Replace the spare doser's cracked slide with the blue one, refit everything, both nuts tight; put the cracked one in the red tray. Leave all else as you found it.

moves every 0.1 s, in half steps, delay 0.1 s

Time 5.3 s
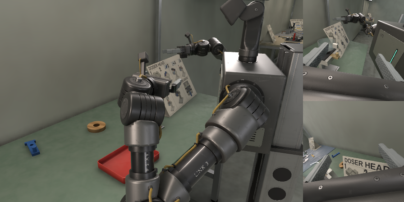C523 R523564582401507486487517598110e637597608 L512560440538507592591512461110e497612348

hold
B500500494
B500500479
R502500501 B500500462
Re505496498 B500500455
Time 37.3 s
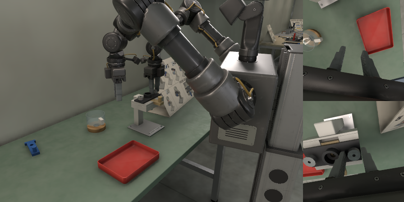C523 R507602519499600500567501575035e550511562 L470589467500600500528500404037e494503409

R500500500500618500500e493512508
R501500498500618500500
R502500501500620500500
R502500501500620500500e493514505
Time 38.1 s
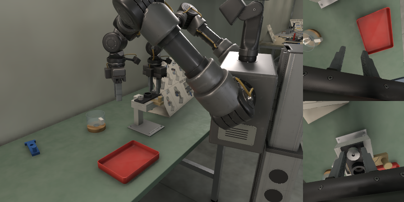C523 R507602519500600500568500426035e546517565 L470589467500600500528500404037e494503409

R502500501500572500500
hold
R501500498500506500500
R500500500500500500481
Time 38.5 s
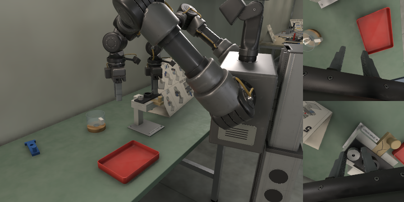C523 R507602519500600500521500402035e546517566 L470589467500600500528500404037e494502409

R500500500
R500500500
hold
hold
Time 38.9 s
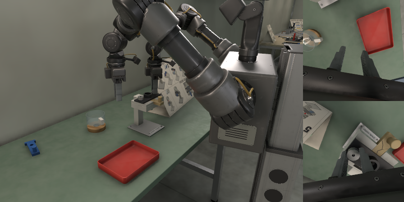C523 R507602519500600500521500402026e546517566 L470589467500600500528500404037e494503409

hold
R501500498500454500500
R501500498500408500500e508486493
R501500498500384500500
R500500500500382500500
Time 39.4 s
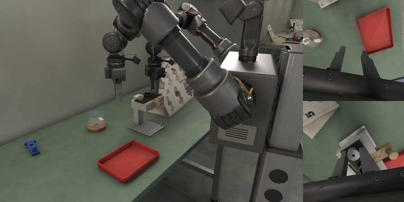C523 R507602519500600500558500418026e547516565 L470589467500600500528500404037e494503409

R500500500500380500500e508484490
R500500500500380500500
R500500500500380500500
R500500500500382500500e509484489
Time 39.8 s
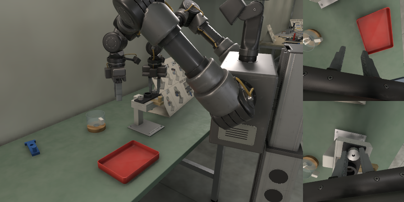C523 R507602519500600500599500488026e548513563 L470589467500600500528500404037e494502409

R500500500500380500500
R500500500500382500500
R498500499500382500500e507484488
R498500499500380500500
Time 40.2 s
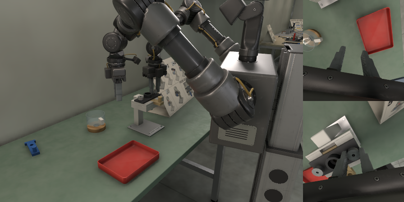C523 R507602519500600500575500566026e550510562 L470589467500600500528500404037e494503409

R498500499500380500500
R498500499500380500500e509486487
R498500499500382500500
R498500499500380500500
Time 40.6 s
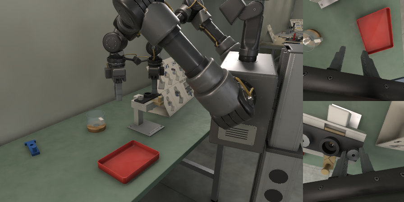C523 R507602519500600500501500600026e551507559 L470589467500600500528500404037e494503409

R498500499500380500500e508484486
R498500499499380502500
R499500497500382500500
R499500497500382500500e509486484
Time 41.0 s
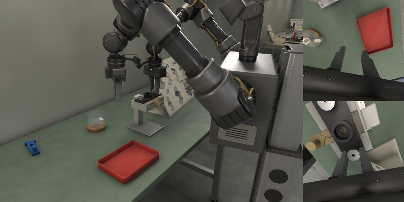C523 R507602519500600500427500568026e553504556 L470589467500600500528500404037e494502409

R499500497500382500500
R499500497500380500500
R499500497498380499500e509486484
R499500497498380499500
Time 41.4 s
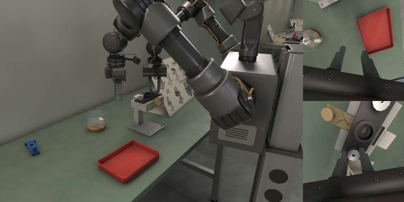C523 R507602519500600500400500491026e554502553 L470589467500600500528500404037e494503409

R499500497498382499500e501498498
R499500497500390500510
R499500497500428500509
R501500498500470500500
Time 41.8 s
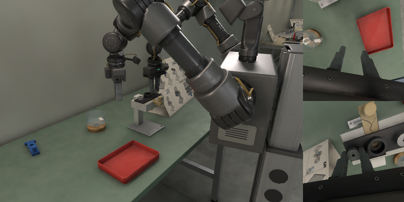C523 R507602519500600500436500423026e555500551 L470589467500600500528500404037e494503409

hold
hold
hold
hold
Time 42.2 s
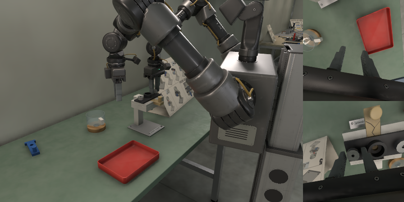C523 R507602519500600500441500419035e555500551 L470589467500600500528500404037e494503409

hold
R498498499500546500500
R500500500500592500500
R500500500500616500500
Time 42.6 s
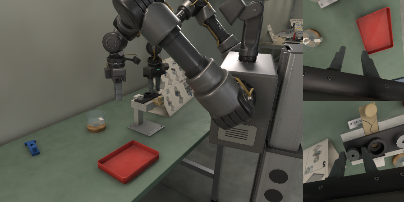C523 R507601519500600500426500433035e555500551 L470589467500600500528500404037e494503409

R500500500500618500500
R500500500500620500500e494512515
R500500500500620500500
R500500500500620500500
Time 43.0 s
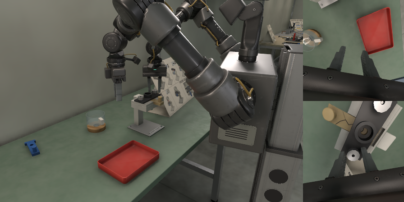C523 R507602519500600500400500510035e553504555 L470589467500600500528500404037e494503409

R500500500500620500500
R500500500500620500500e493512512
R500500500500620500500
R501500498502620501500
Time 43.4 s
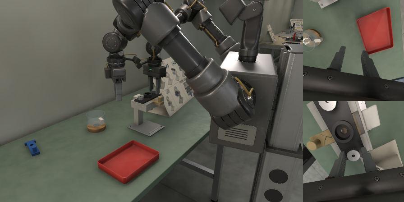C523 R507602519500600500441500581035e552507558 L470589467500600500528500404037e494503409

R501500498500618500500
R500500500500618500500e492512510
R499500502500618500500
R500500500500618500500
